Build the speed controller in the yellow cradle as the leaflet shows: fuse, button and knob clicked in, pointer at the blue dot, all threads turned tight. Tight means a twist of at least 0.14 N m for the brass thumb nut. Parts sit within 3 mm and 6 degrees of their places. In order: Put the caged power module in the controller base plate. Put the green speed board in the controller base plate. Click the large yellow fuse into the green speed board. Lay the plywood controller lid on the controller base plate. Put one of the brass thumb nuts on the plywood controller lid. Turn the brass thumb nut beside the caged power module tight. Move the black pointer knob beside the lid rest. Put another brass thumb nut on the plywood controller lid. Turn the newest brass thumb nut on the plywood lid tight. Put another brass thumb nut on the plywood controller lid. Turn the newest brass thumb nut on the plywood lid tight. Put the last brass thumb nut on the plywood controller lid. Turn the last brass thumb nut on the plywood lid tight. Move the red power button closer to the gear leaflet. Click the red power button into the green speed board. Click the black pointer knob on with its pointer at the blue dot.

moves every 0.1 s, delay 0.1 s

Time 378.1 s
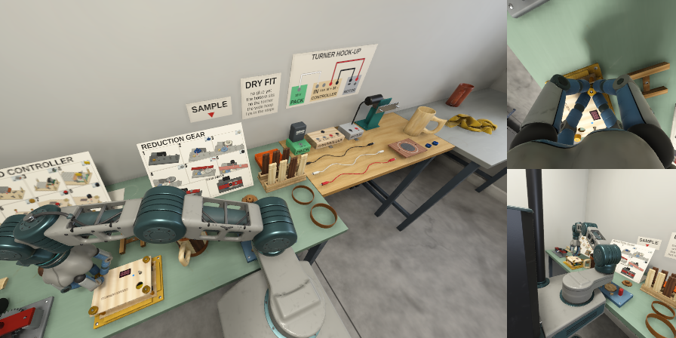C546 R378660292501600500576500565014t500483657i517500657m500516657r484500658e449591303

hold
R500500500500502500500t500506498i492500496m500489495r511500494
Rt500504498i493500497m500491496r510500495
hold
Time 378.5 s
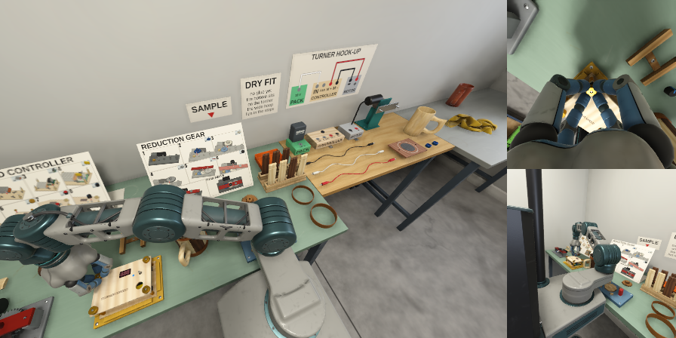C546 R378660292501600500591499540014t500483657i517500657m500516657r484500658e448590303

Rt500503499i495500498m500493497r507500497
Rt500501500i498500499m500498499r502500499
Rt500499500i501500500m500501500r499500500
Rt500497500i503500500m500503500r497500500
Rt500495500i505500500m500505500r495500500
Rt500494500i506500500m500507499r493500499
Rt500497500i504500500m500505499r495500499
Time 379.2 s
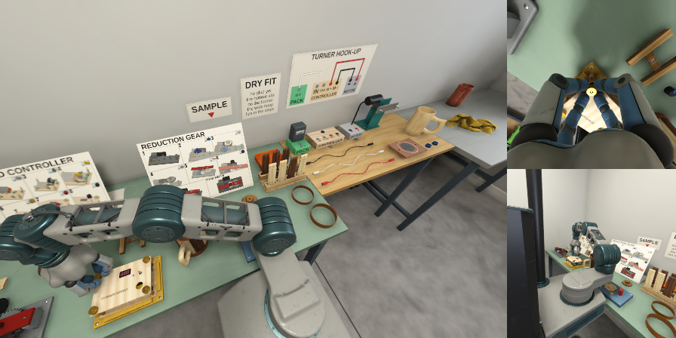C546 R378660292501600500591499541021t500479657i520500657m500520658r480500658e448590303

Rm500503500r497500500
R500499500500496500500
R500499500500477500500
R500499500500457500500t500499500
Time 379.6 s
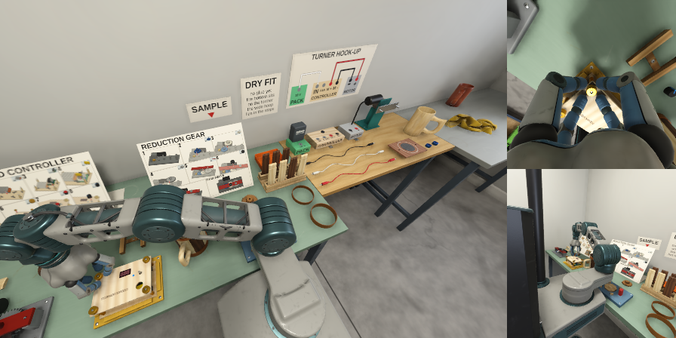C546 R378660292501600500590499543029t500476657i524500657m500525657r475500657e448590303

R501499500500447500500e500503499
R500499500500445500500
R500500501499445500500
R500500500499444500500
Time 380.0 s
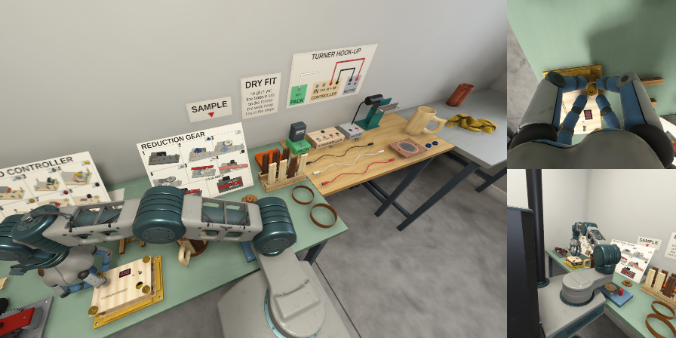C546 R378659292501600500542499591030t500476657i524500657m500525658r475500658e448590303

R500500500500445500500e500504499
R500500500500445501500
R500500500500445500500
R501500500500444500500e501502500
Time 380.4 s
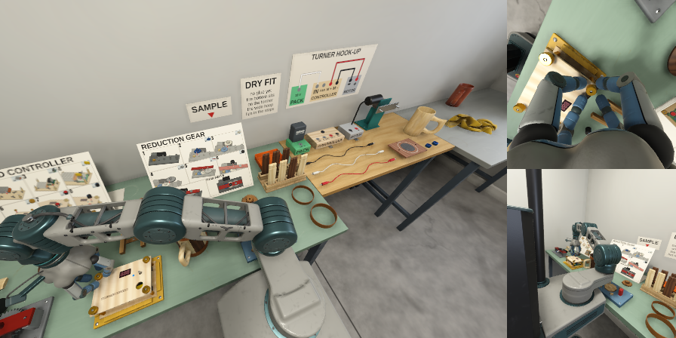C546 R377659292500600500463500593030t500475657i524500657m500525658r475500658e449591303

R500500500500444500500
R501500500500445500500
R500500500500445500500e498503500
R500500500500445500500
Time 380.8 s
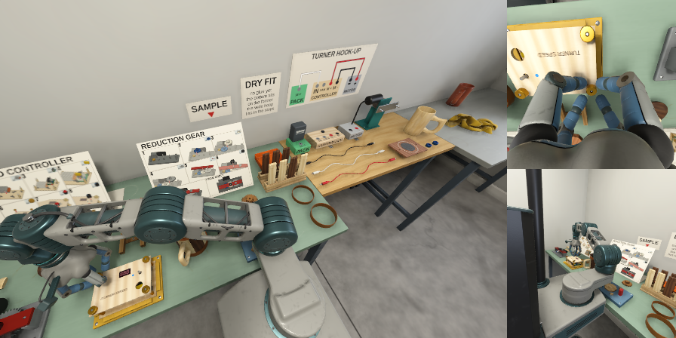C546 R378659292500600500407500536030t500475657i524500657m500525658r475500658e449590303

R500500500500445500500
R500499500500444500500e498503500
R500500500500444500500
R501500500500445500500
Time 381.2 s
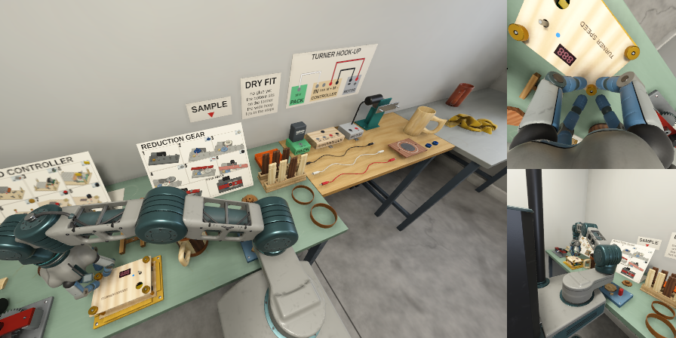C546 R378659292500600500410500457030t500475657i524500657m500525658r475500658e449592303

R500499499500445500500e500505500
R500500499500445500500
R500501500500445500500
R501501501500445500500
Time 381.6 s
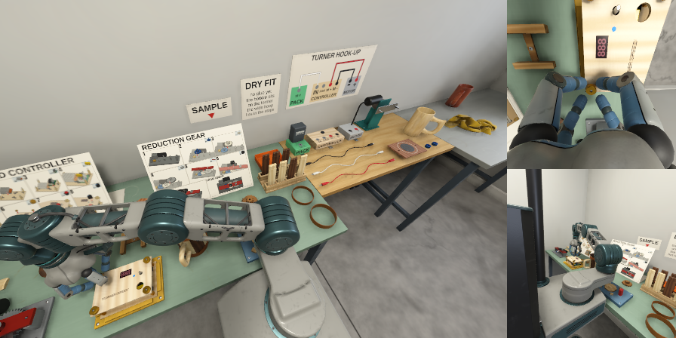C546 R378660292500600500469500405030t500475657i524500657m500525658r475500658e449595304

R500499500500444500500
R500499500500444500500e498507499
R500500500500445500500e501503499
R500500500500449500500
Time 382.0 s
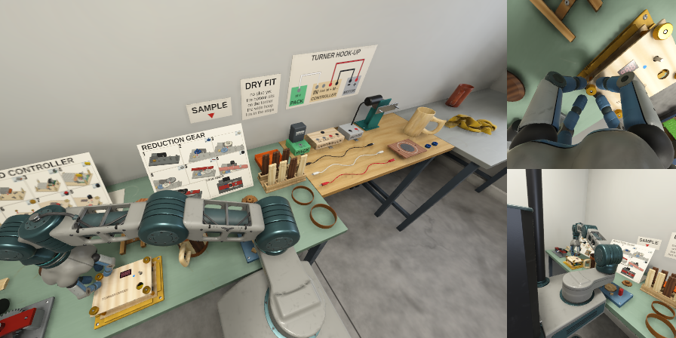C546 R378659292501600500548499413030t500475657i524500657m500525658r475500658e448595304

R500499500500467500500
hold
hold
R501499500500500501500
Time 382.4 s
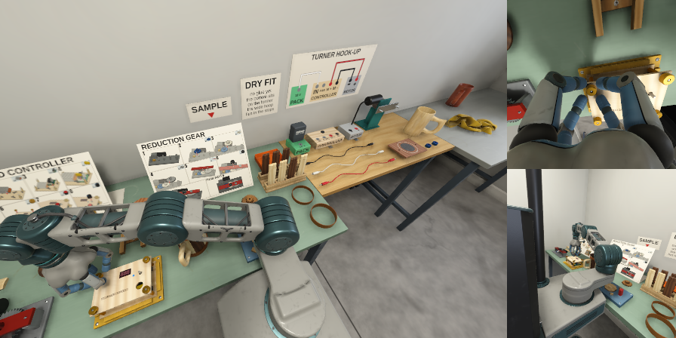C546 R378660292501600500584499446030t500475657i524500657m500525658r475500658e448595303

hold
hold
Rt500504501i496500501m500495500r505500500
hold
